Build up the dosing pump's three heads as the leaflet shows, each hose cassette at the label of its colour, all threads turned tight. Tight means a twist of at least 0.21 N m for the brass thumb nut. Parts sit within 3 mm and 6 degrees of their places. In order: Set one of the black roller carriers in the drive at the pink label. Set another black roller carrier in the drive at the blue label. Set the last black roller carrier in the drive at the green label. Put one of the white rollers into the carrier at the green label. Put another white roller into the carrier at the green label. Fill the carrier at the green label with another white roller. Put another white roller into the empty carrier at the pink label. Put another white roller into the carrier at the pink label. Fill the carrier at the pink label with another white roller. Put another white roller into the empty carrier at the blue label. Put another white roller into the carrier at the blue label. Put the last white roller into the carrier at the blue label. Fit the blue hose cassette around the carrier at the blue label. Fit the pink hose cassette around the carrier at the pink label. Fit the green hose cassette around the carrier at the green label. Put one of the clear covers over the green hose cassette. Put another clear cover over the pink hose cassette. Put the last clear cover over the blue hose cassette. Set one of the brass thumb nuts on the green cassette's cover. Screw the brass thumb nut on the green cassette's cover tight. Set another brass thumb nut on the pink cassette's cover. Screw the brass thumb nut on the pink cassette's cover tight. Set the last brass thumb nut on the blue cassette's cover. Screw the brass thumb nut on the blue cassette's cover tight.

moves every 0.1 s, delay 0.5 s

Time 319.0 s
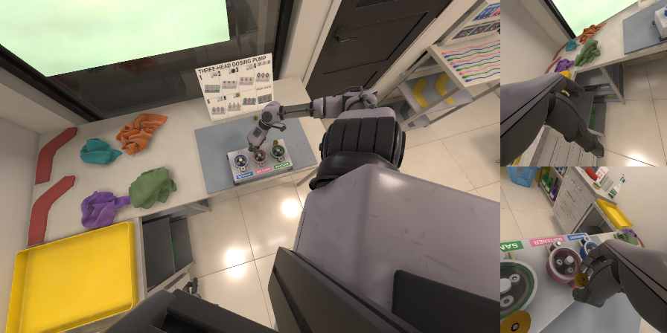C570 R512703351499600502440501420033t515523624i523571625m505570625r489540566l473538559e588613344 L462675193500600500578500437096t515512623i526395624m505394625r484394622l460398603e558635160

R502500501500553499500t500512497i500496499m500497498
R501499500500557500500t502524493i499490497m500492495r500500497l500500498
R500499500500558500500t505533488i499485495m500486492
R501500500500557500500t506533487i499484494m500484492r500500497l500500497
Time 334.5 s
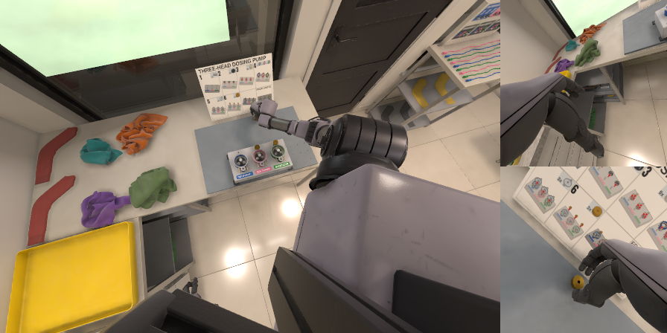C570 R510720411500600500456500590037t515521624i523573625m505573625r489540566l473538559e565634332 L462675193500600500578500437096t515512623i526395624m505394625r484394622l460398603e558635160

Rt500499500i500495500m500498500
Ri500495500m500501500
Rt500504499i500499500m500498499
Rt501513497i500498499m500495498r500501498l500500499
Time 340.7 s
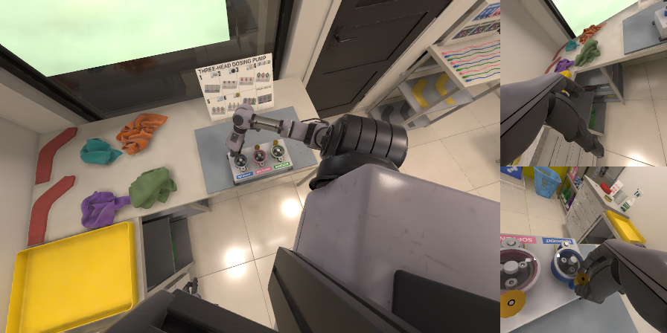C570 R487702344501600501443501418018t514531624i522564625m505563624r488542556l472540551e568635331 L462675193500600500578500437096t515512623i526395624m505394625r484394622l460398603e558635160

R499500499501558500500
R499500499501559500500t506530488
R499501500501559500500
R498501500501560500500
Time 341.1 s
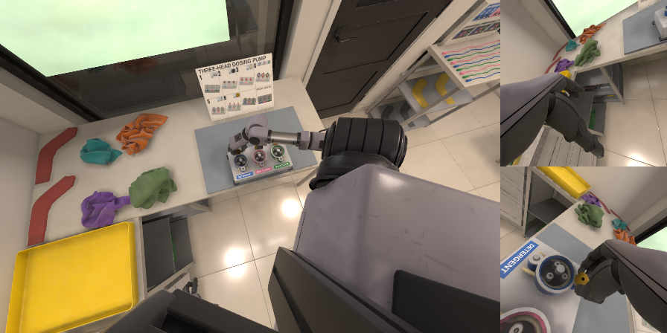C570 R487702343501600500401501488018t514531624i522564625m505563624r488543555l472540551e583635319 L462675193500600500578500437096t515512623i526395624m505394625r484394622l460398603e558635160

R498500500501560499500
R498500500501559499500
R498500500501559499500
R498500501500559499500t503523492i499488496m500489496
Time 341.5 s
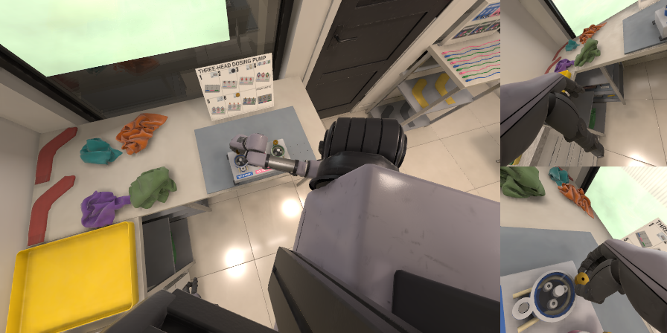C570 R486702343500600499424501565018t514530624i522564625m505563624r488543555l472540551e578644293 L462675193500600499578500437096t515512623i526395624m505394625r484394622l460398603e558635161

R498500501500559499500t501508498i500496499m500496499
R499500501500551499500t501500500i500501500m500501500
R500500500500512499500t501500500
R501500500500470500500t501500500i500501500
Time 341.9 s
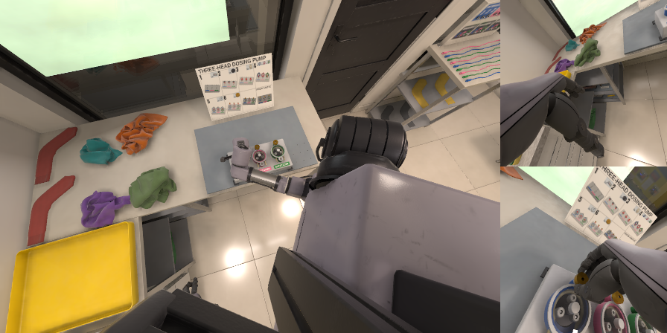C570 R486702343500600500498500600018t515530624i522564625m505563624r488543555l472540551e559649280 L462675192500600499578500437096t515512623i526395624m505394625r484394622l460398603e558635161

R502501499500447500500t501500500i500501500m500500499
R501500500500442500500t500498500i500503500m500502500
R500499501501442500500t500494499i501506500m500507500r500499503l500499502
R500500500501442500500t500494499i500505500r500499505l501498505
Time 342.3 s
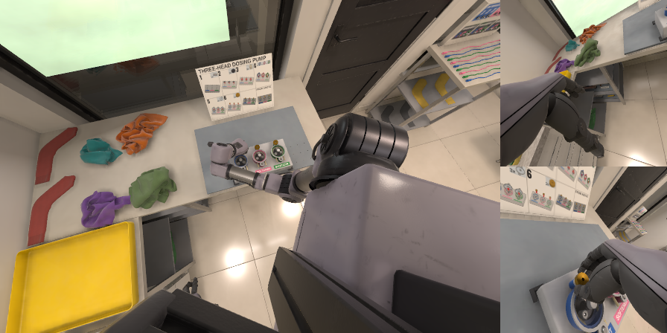C570 R486702343499600500570500571021t514529624i522565625m505564625r488543555l472540551e539649285 L462675193500600500578500437096t515512623i526395624m505394625r484394622l460398603e558635160

R501500500500441501500t500496500i500502500m500503501r500499505l501498505
R500500500499441501500t500499501r500499505l500499505
R500499501500442501500t500501500i500499500r500499505l500500504
R500499500500442501500r500498504
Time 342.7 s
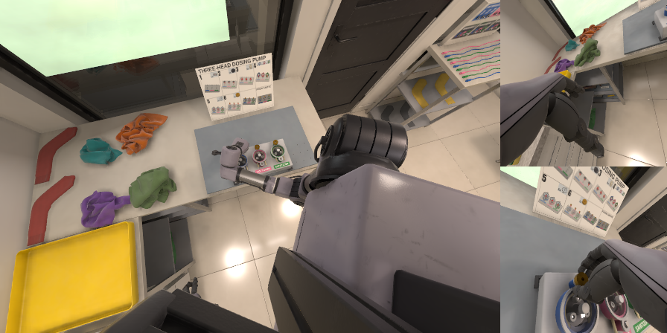C570 R486702343500600499519501598025t515527625i522567625m505566625r488543555l472540551e554650281 L462675192500600500578500437096t515512623i526395624m505394625r484394622l460398603e558635160

R500499500499442501500t500501500
R500499500499442501500r500499501
R500499501499442500500
R500500501499442500500
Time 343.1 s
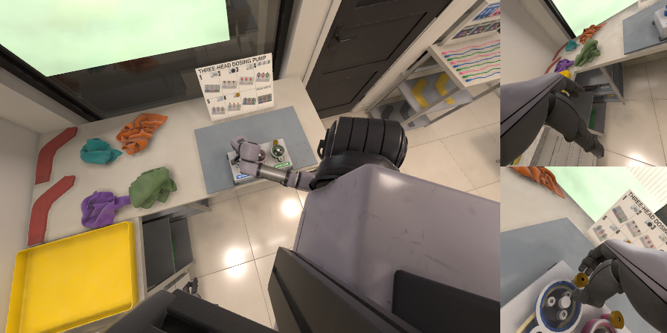C570 R486702343501600500440501580035t515521624i523572625m505571625r488542561l473538556e573646288 L462675193500600500578500437096t515512623i526395624m505394625r484394622l460398603e558635160

R499499500498441500500
R499499500498441500500t500502500i500498500m500498500
R499498500498441500500t500505500i500495500m500494500
R499499500498441500500t500505500
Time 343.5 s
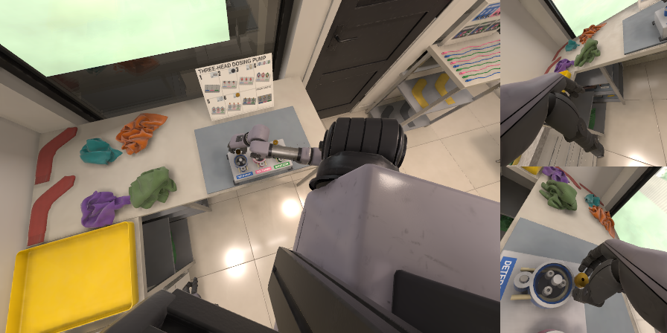C570 R486702343500600501400500510034t515522624i523571625m505571626r489540566l473538559e584638312 L462675193500600500578500437096t515512623i526395624m505394625r484394622l460398603e558635160

R499499500499441499500t500505500i500495500m500495500
R499499499499449499500t500502499i500499499m500498499
R500499499499488499500t501509498i500495499m500495498r500500499l500500499
R501499499499529499500t501517495i499492498m500493497r500500497l500500497
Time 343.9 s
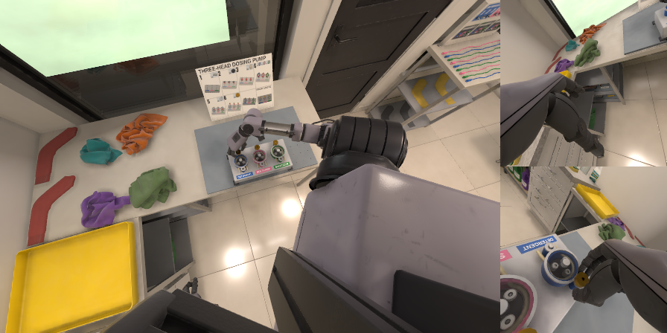C570 R486703344500600502426501433033t515523624i523570625m505570626r489540566l473538559e573633329 L462675193500600500578500437096t515512623i526395624m505394625r484394622l460398603e558635160

R504500501500552498500t502522493i499490497m500492496
R502500499499558499500t504519494m500493497r500500497l500500498
R502500499499559500500i499489497m500492497r500500497l500500498
R502500498499558500500t505517495i499490498m500493498l500500498
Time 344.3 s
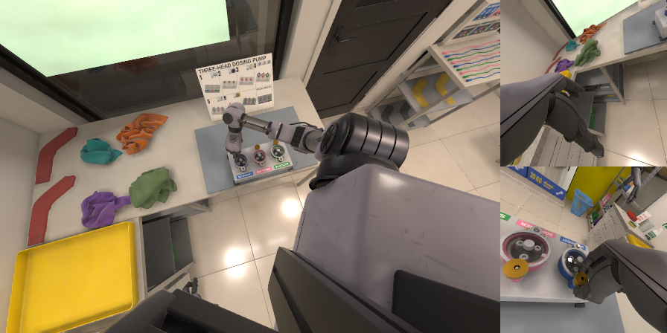C570 R486702344499600500496500400023t515527625i522566625m505564626r489540566l473538559e551639328 L462675192500600499578500437096t515512623i526395624m505394625r484394622l460398603e558635161

R502500498500558500500t505516495m500494498r500500497l500500498
R501500497500559501500t504514496i499491497m500495498l500501498
R501500497500559501500t504512497i499493498m500496499r500501497l500501498
R500500497500559501500t504510497i499494498m500497499l500501498
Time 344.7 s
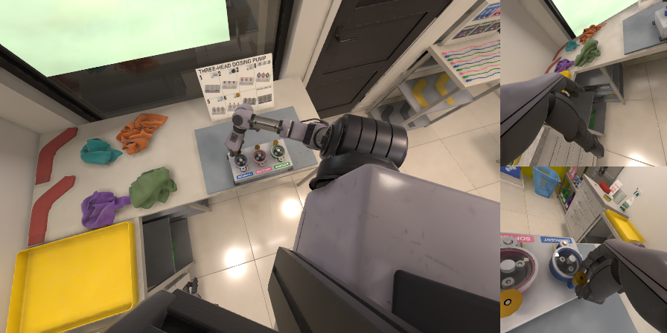C570 R486702344500600501442501419018t513530624i522565625m505562624r489540562l473538556e567635330 L462675193500600500578500437096t515512623i526395624m505394625r484394622l460398603e558635160

R499500497500559500500t504510498
R499500497501559500500t503509498m500497499r500501499l500501499
R498500498501559500500
R498500498501560500500i499495499m500498499r500502499l500501499
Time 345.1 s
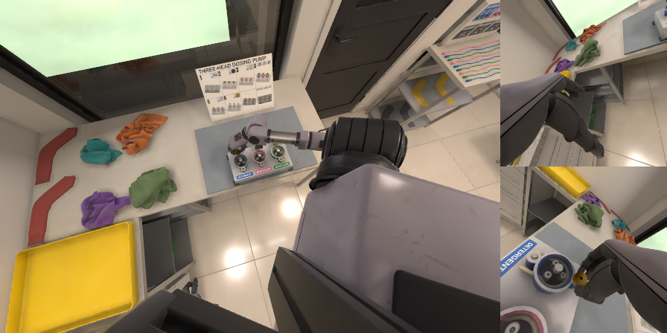C570 R486702344501600500401501488019t514530624i522565625m505561624r489540559l473538553e583635319 L462675193500600500578500437096t515512623i526395624m505394625r484394622l460398603e558635160

R497500499501560500500
R497500499501560500500
R497500499500559500500
R497500500500560500500t503507499i500496499
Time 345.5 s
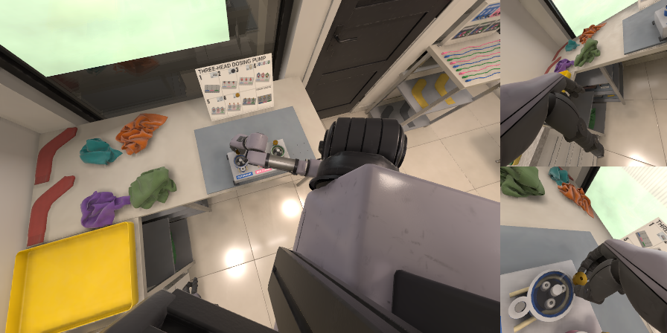C570 R487702344500600499424501565019t514529624i522565625m505561625r488541557l472539551e578644294 L462675193500600500578500437096t515512623i526395624m505394625r484394622l460398603e558635160

R497500501500559499500t501502500i500499500m500499500
R497499501500552499500t501500500i500501500m500501500
R497499501500512499500t501500500
R498499501500471499500t501500500i500501500m500501500
